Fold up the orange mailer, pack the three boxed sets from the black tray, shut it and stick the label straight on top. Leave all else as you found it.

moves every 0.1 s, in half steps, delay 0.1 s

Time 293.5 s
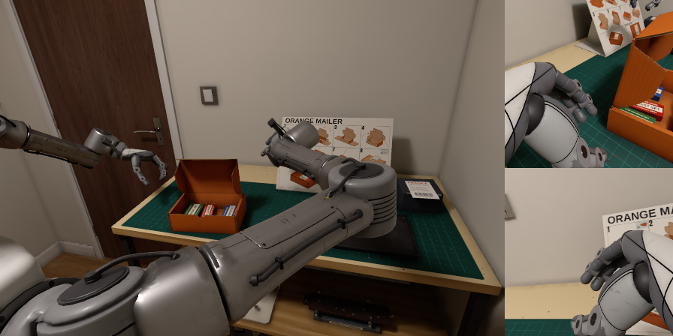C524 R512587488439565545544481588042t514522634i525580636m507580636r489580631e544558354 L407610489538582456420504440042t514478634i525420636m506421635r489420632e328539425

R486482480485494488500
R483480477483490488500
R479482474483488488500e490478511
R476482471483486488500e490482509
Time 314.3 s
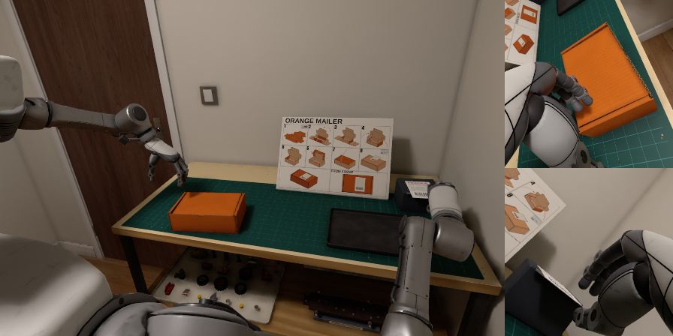C524 R631620440541557571516419556024t515530634i525570635m506571635r489571631e553630324 L423606475482598500402482503081t511498634i525400636m507400635r489399632e352529416

R491496501e503494503
Re503494503
hold
hold
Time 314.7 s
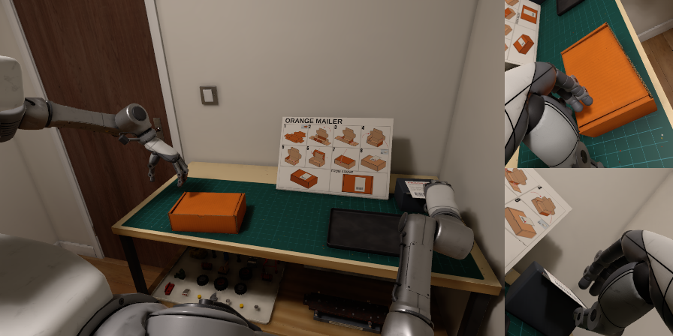C524 R631620440540558571515419557024t515530634i525570635m506571635r489571631e553629324 L423606475482598500402482503081t511498634i525400636m507400635r489399632e352529416

R501508515
R504516531501498498500
R506512536
R508506532
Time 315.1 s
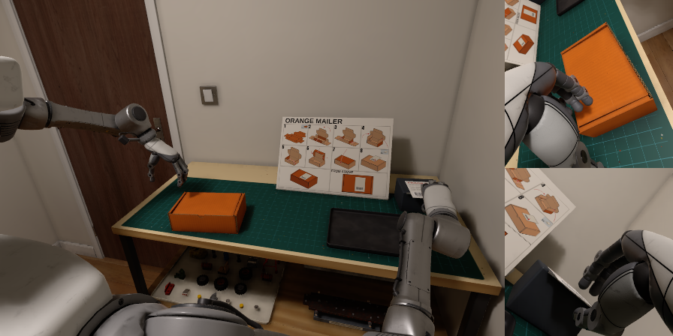C524 R632623446539557572514419557024t515530634i525570635m506571635r489571631e556625327 L423606475482598500402482503081t511498634i525400636m507400635r489399632e352529416

R504498531
R502496524
R500494513
hold
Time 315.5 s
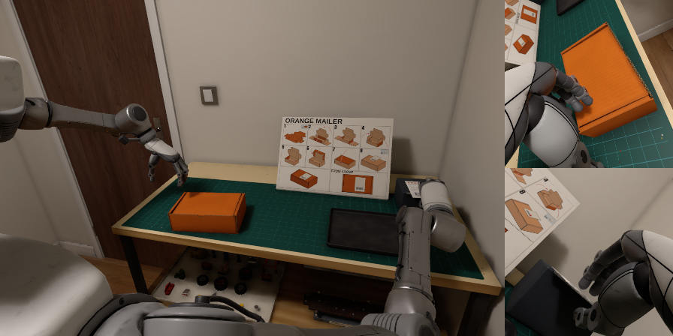C524 R633623451539557572514419557024t515530634i525570635m506571635r489571631e557620331 L423606475482598500402482503081t511498634i525400636m507400635r489399632e352529416

R496498499
hold
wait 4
R495494496
hold
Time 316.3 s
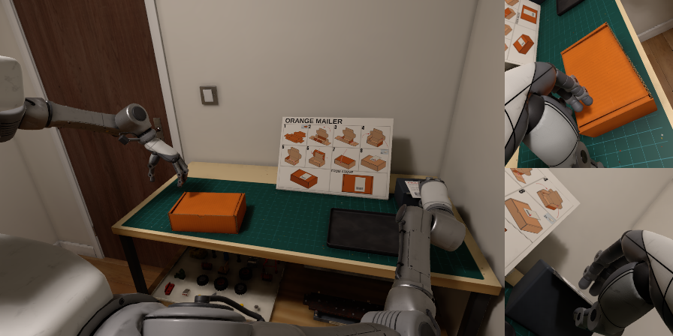C524 R633623451539557572514419557024t515530634i525570635m506571635r489571631e557620331 L423606475482598500402482503081t511498634i525400636m507400635r489399632e352529416

R494496498
hold
hold
Rt500503500i500498500m500497500r500496500
Rt501504500i500496500m500496500r500495500
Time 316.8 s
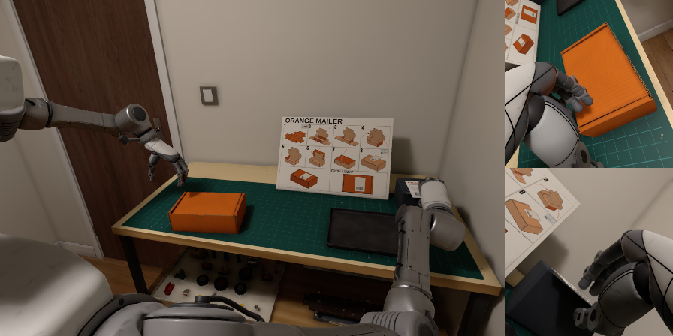C524 R633623451539557572514419557024t515531634i525570635m506571635r489571631e557620331 L423606475482598500402482503081t511498634i525400636m507400635r489399632e352529416

Rt501504500m500496500r500495500
Rt501504500i500496500m500496500r499494500
Ri500496500m500496500r499495500
Rt500503500i500496500m500496500r500494500
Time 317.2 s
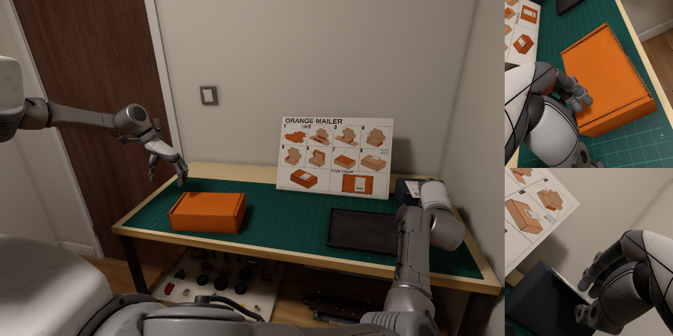C524 R633623451539557572514419557014t516535634i525566635m506566635r489564632e557620331 L423606475482598500402482503081t511498634i525400636m507400635r489399632e352529416

Rt500503500i500496500m500495500r500494500
Rt500503500i500496500m500496500r500494500
Rt501503500i500501500m500495500r500495500
Rt501503500i500501500m500495500
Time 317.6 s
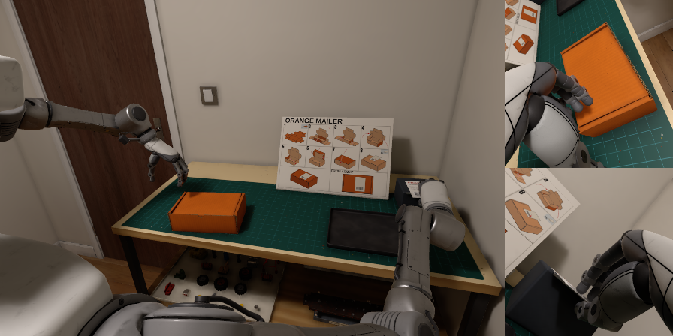C524 R633623451539557572514419557007t517539634i525562636m506561635r488557632e557620331 L423606475483598500402482503081t511498634i525400636m507400635r489399632e352529416

Rt501503501m500499500
Rt501504500m500500499
Rt501506500
Rt500504498i500498499m500497499
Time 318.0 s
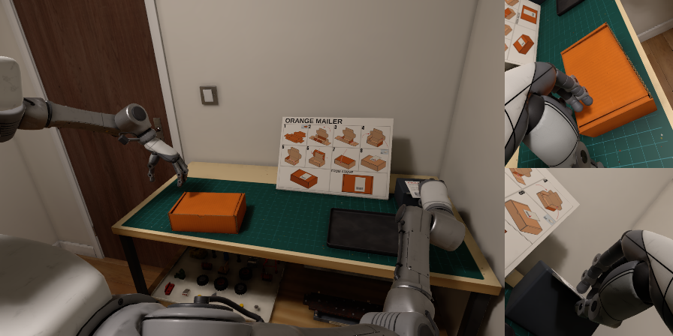C524 R633623451539557572514419557006t517540635i525564636m507561636r489555632e557620331 L423606475483598500402483503081t511498634i525400636m507400635r489399632e352529416

Rt501509497i499495499m500495499
Rt501512495i499493498m500494498
Rt501507498i499497499m500496499
Rt500506498
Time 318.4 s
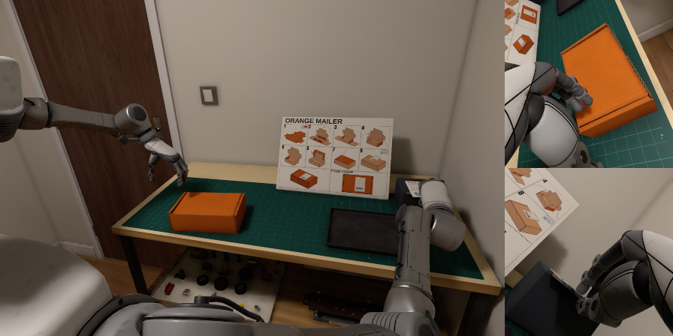C524 R633623451540557572513419557002t517543634i525561635m507560636r489555632e557620331 L423606475483598500402483503081t511498634i525400636m507400635r489399632e352529416

Rt500506498r500499499
Rt500507498i500497499m499495499
Rt501508497i500496499m499495498
R496496494t501509497
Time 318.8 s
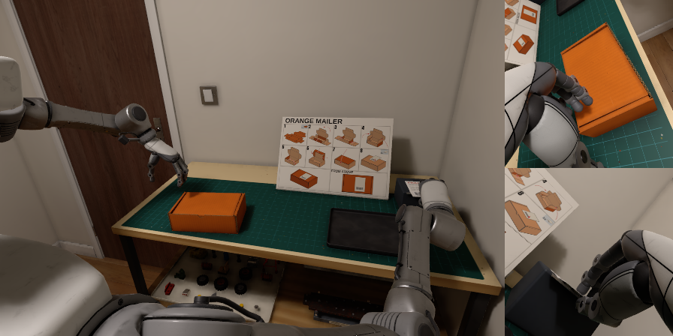C524 R633623451540557572513419557002t517543634i525561635m506560636r489555631e557620331 L423606475483598500402483503081t511498634i525400636m507400635r489399632e352529416

R493488483502500501500t501511496i499495498m500494497r500499500
R491468476506502500500t501511496i499494498
R492442474516502497500t500510496i499493497m500493497r500497499
R492428480521500495500t500509497r500498499
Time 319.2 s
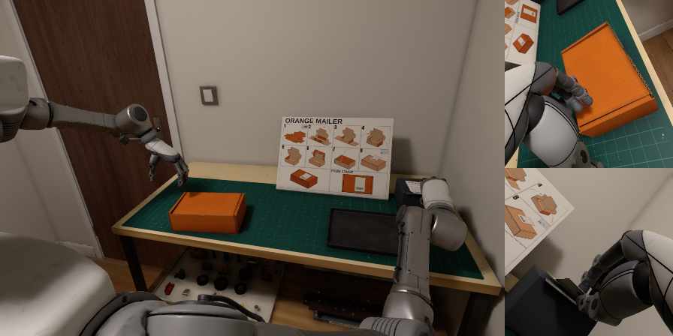C524 R632617448540553575513416552000t518547633i525560634m507558635r489554631e556624329 L423606475482598500402482503081t511498634i525400636m507400635r489399632e352529416

R494428487521500495500t500508497m500496499
R494446494516500497500t500508497
R494472498t500509497
Rt500509497
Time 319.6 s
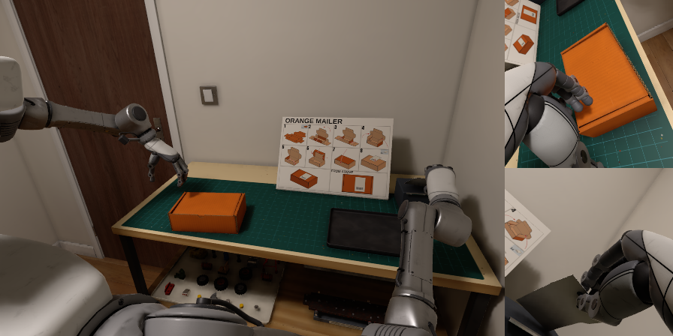C524 R632606446542543580511410543000t518546633i525560634m507558636r489553630e556624327 L423606475482598500402482503081t511498634i525400636m507400635r489399632e352529416

Rt500509497m499496498
Rt500509497
Rt500509497m499495498
Rt500509497i499494498e515486493
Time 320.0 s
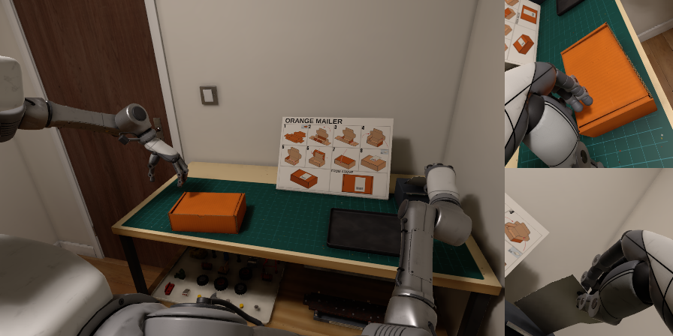C524 R632606446542543580511410543000t518547633i525560634m506558636r489553630e556624327 L423606475482598500402482503081t511498634i525400636m507400635r489399632e352529416

Rt500509496
Rt500509496
R496496499503500499500t499509497
Rt499509497
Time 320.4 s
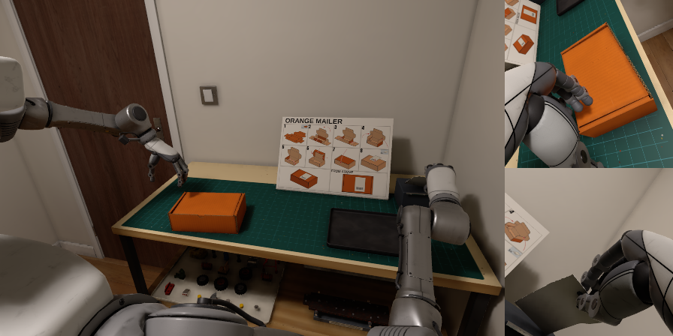C524 R632605446542543580511410542000t518546633i525559634m506557636r489553630e558623326 L423606475482598500402482503081t511498634i525400636m507400635r489399632e352529416

Rt499509497
Rt499509496
Rt499509497e503488510
Rt499509497e508486501
Rt499509497e508486501
Rt499509496e508486501
Rt499509496e508486501
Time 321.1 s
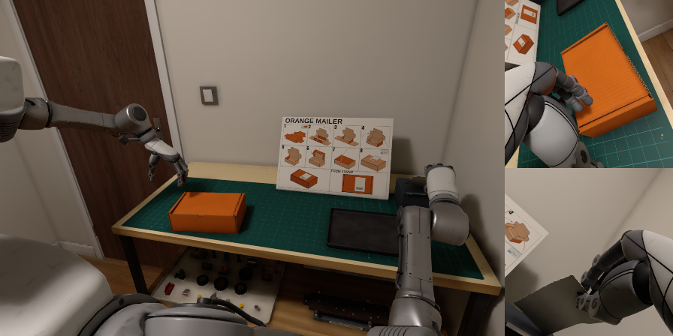C524 R632605446542542580511410542000t518546633i525560634m506557636r489553630e558623326 L423606475482598500402482503081t511498634i525400636m507400635r489399632e352529416

Rt499509496e508486501
Rt499509497i499494498e474498550
Rt499509497e466502560
Rt499509497e458504572
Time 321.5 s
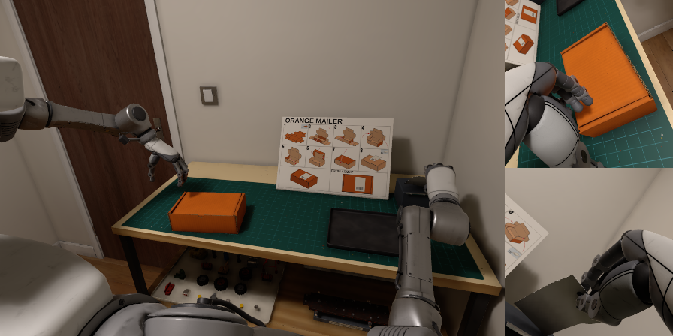C524 R632605446542542580511410542000t518546633i525559634m506557636r489553630e558623326 L423606475482598500402482503081t511498634i525400636m507400635r489399632e352529416

Rt499510497e448506583
R495496496t498510497e509490499
R478480484509498499500t498510497e424532584
R451462470519498494500t498510496i499493497m500495497e396562585
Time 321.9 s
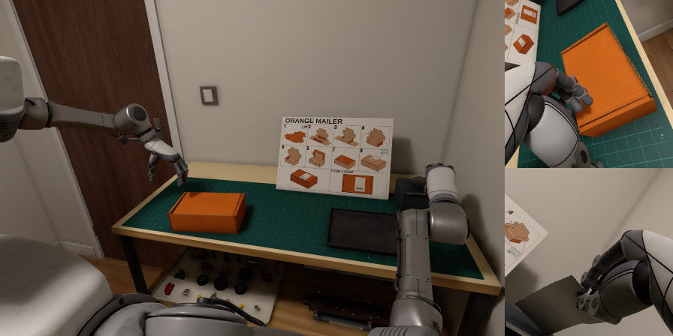C524 R634601444545538581511408538000t518546634i525559635m506557636r489553630e558623326 L423606475482598500402482503081t511498634i525400636m507400635r489399632e352529416

R394490482516490497500t498510496
R344534499504484501500t498510496
R327556505498486506500t498510497i499493498
R339542501499492504500t498510496
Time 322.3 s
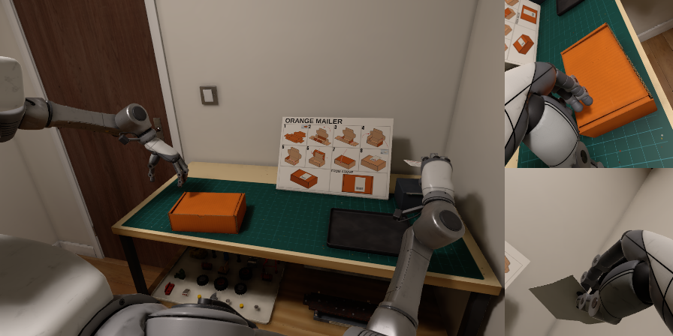C524 R614598441543530585507405530000t518546633i525559634m506557635r489553630e542638329 L423606475482598500402482503081t511498634i525400636m507400635r489399632e352529416

R375510495504496499500t498510496
R392498494t498510496
R392502494504496499500t498510496m500495498
R389500495504496499500t498510496
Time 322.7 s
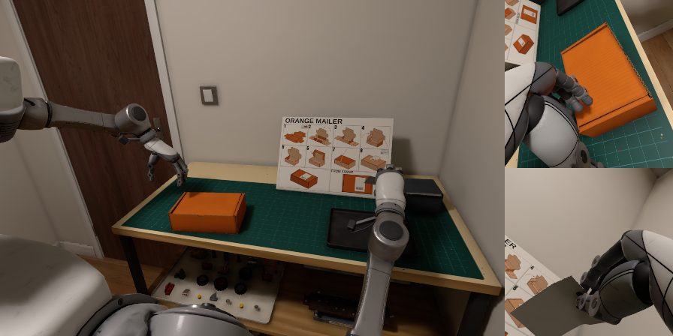C524 R589600441542529586507404528000t518546633i525559635m506557635r489553630e533647321 L423606475483598500402483503081t511498634i525400636m507400635r489399632e352529416

R389498495505496498500t498510496
R389498495t498510496
R391500496504498499500t498510496e462522487
R392500494504498499500t498510496
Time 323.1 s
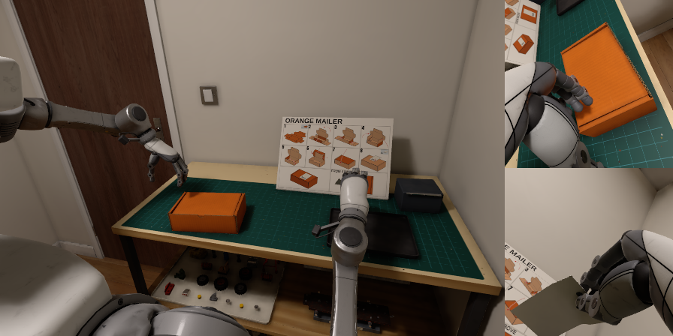C524 R566600440541526587506404526000t518546633i525559635m507557636r489553630e527652316 L423606475483598500402483503081t511498634i525400636m507400635r489399632e352529416

R392500494504496499500t498510496
R391500496504496499500t498510496
R393500497t498510496e449518501
R393500497503498499500t498510496e469512498
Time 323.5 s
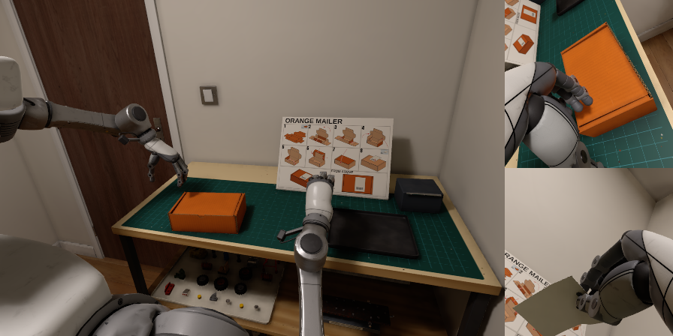C524 R543601440540523589505403523000t518546633i525558635m507557636r489553630e516657315 L423606475483598500402483503081t511498634i525400636m507400635r489399632e352529416

R394502495504498499500t498510496e478508497
R394502495504496499500t498510496e479506499
R394500495t498510496e488502504
R391502496503498499500t498511496e500498511
